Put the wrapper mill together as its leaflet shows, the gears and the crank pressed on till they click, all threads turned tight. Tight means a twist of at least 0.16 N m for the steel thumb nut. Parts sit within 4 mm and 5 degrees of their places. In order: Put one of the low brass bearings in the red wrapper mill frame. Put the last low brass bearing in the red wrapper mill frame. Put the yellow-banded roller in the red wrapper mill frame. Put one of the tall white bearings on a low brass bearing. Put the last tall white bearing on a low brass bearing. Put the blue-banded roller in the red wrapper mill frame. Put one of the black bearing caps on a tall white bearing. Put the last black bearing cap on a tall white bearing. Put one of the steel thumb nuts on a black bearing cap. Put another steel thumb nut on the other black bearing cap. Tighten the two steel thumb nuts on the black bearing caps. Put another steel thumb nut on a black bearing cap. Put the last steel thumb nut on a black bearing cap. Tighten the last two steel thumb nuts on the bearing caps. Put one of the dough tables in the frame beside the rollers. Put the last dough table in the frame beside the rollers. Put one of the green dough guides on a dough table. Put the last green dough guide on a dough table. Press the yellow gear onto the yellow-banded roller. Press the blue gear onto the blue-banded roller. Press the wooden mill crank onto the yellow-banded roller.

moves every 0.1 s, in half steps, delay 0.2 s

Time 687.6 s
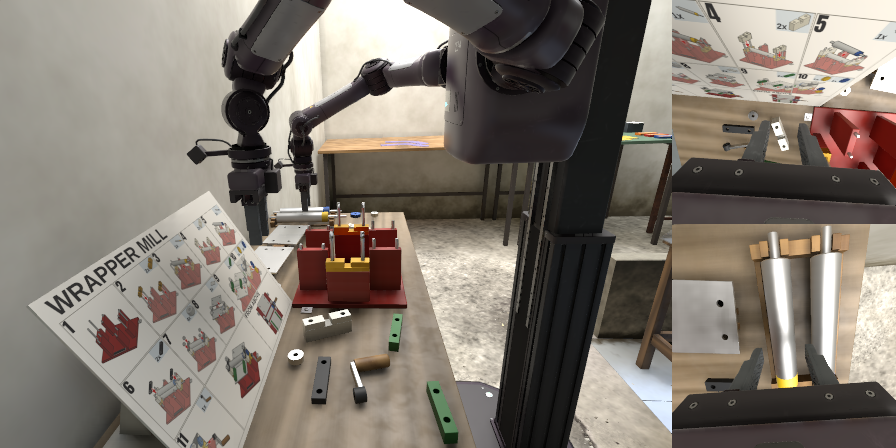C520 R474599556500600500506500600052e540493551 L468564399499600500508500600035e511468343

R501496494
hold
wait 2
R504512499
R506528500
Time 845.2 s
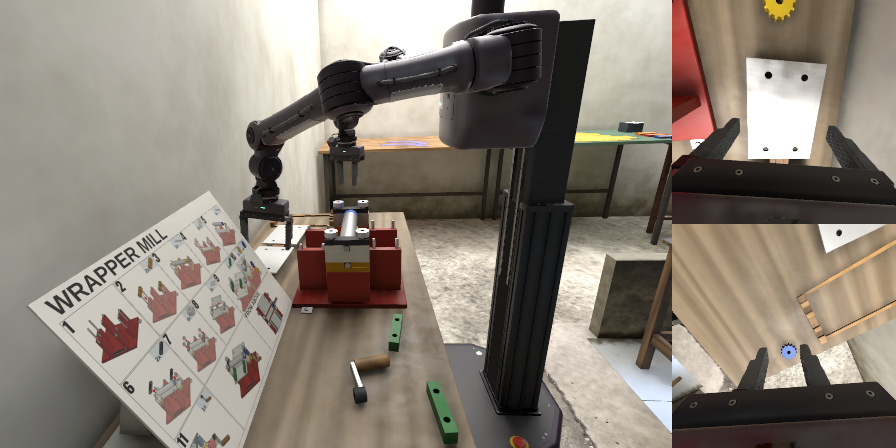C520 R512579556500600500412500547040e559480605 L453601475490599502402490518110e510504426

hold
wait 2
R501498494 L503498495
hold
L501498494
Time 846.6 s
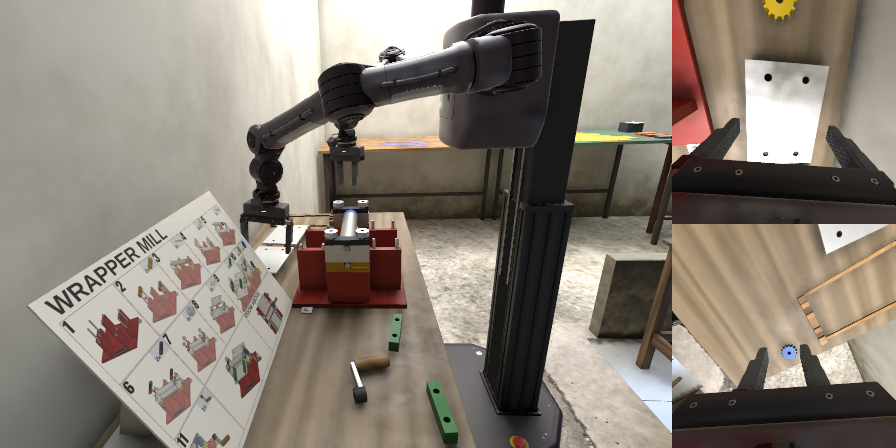C520 R512579555500600500412500547040e558480604 L453604475489599502402489518110e510505426

L502518499
L500518498
L500518498
L500516498
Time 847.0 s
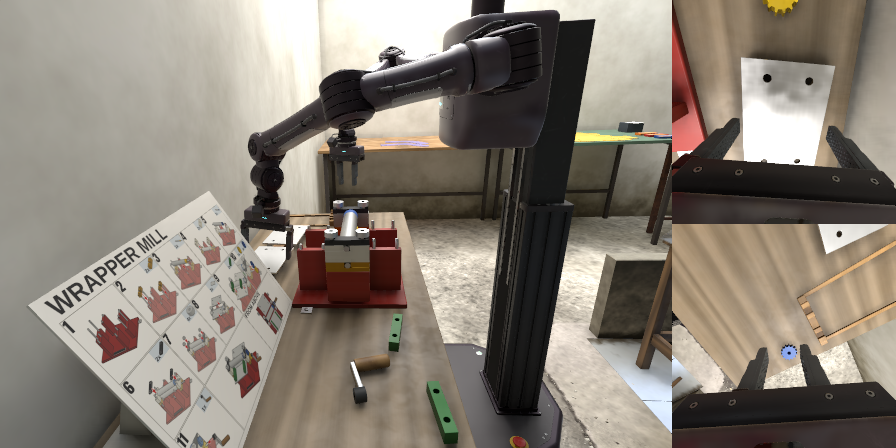C520 R512579555500600500412500547040e558480604 L453608475489599502402489518110e511508429

L500514498
L502508499
hold
hold
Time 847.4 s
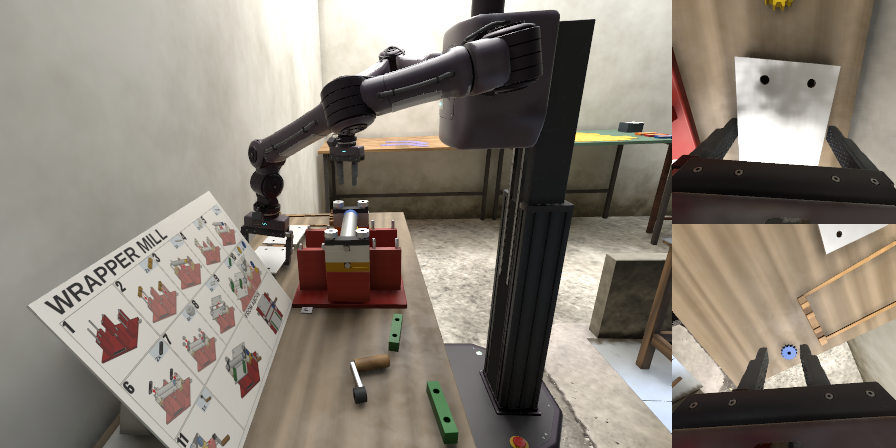C520 R512579555500600500412500547040e558480604 L452611475489599502402489518110e511510430

L503498497502500500485
hold
hold
hold
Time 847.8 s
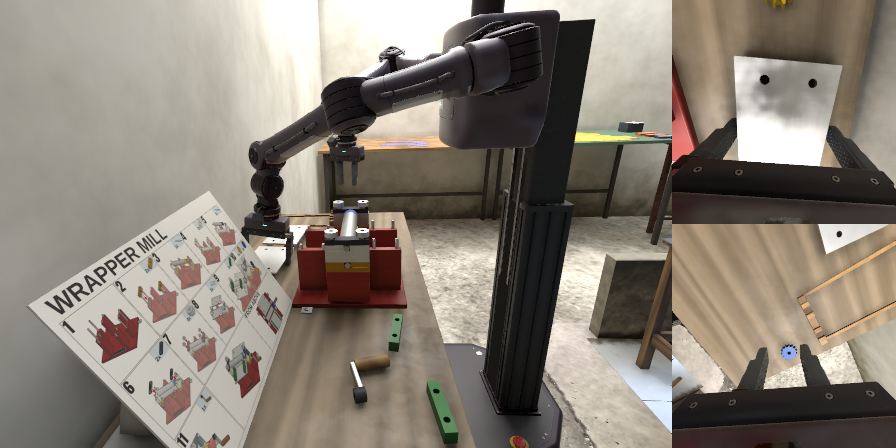C520 R512579555500600500412500547040e558480604 L452612475489599502402489518110e511510430

hold
hold
hold
hold
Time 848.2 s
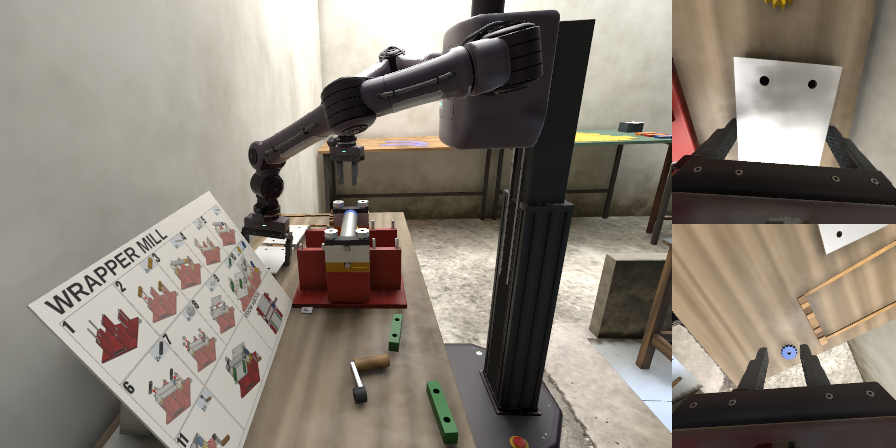C520 R512579555500600500412500547040e558480604 L452612475489599502402489518107e511510430

L502478499
L506456500
L519432499
L535414499500502500500
L548404500500504500500e495448455
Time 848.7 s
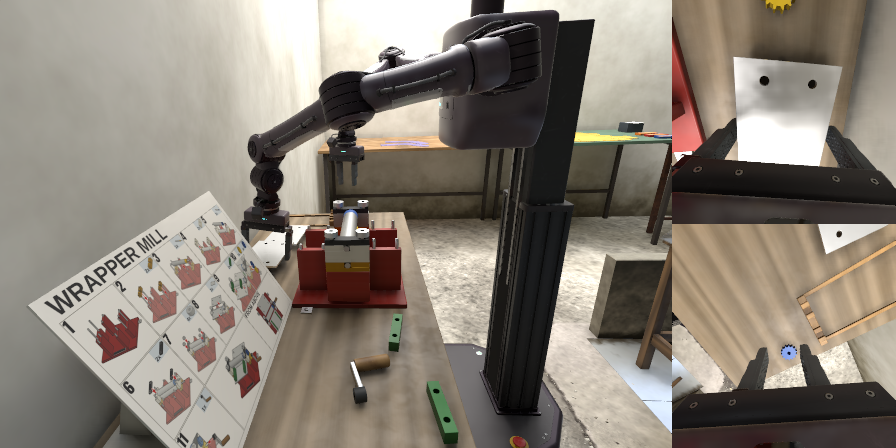C520 R511579555500600500412500547040e558480604 L455601476489599502402488518107e510505425

L555402502500504500500e498448460
R502498499 L561404503500504500500e501450463
Re493498496 L563408504500504500500e505436472
L565420504499506498500e508420485
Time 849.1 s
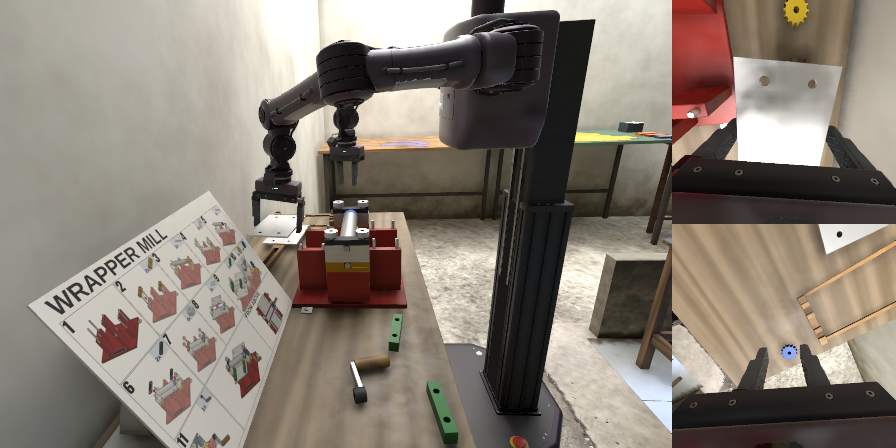C520 R512579555500600500412500547040e558480604 L467580476488599503403487521107e510494414

L569432503499506498500e511418488
L583444505500506500500e515424489
L597456506500508500500e517434490
L608478505500508498500e516452496
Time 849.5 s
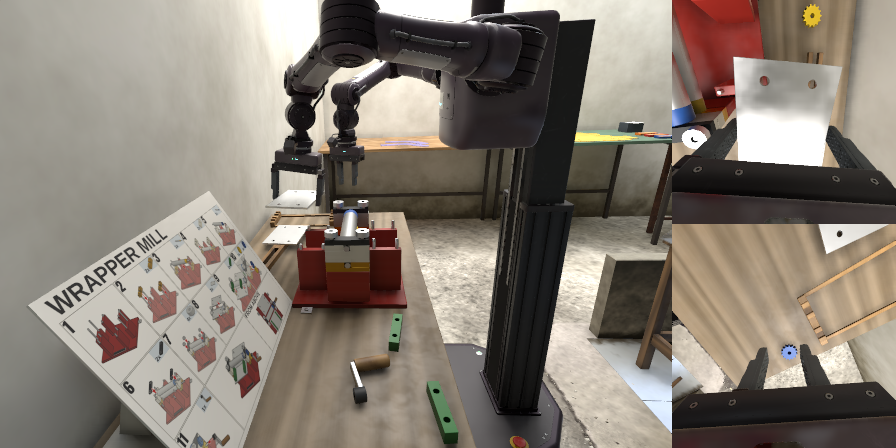C520 R512579555500600500412500547040e558480604 L483566478488599503404487526107e513476409

L612492506500508498500e509474498
L614496507500510498500e503490503
L612498506499510498500e499496510
L601498507500508500500e497498518
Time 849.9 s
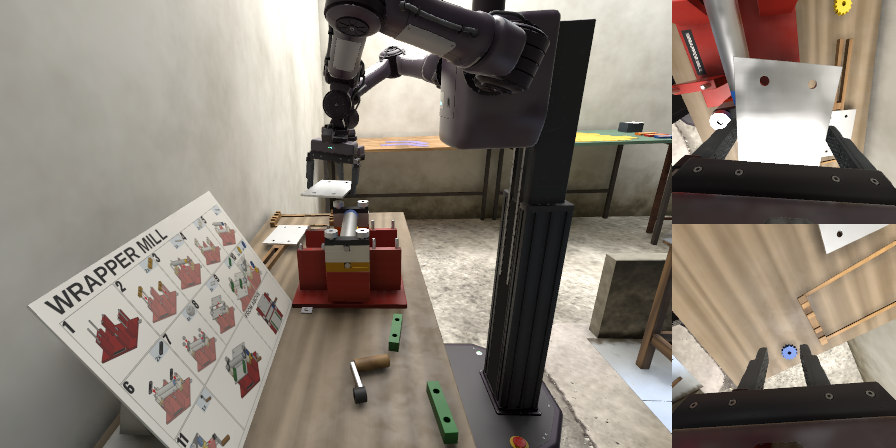C520 R512579555500600500412500547040e558480604 L508564480489599504406488532107e516469408

L589498508500506500500e495498521
L567498505500506498500
L543498501
L521498499500502500500
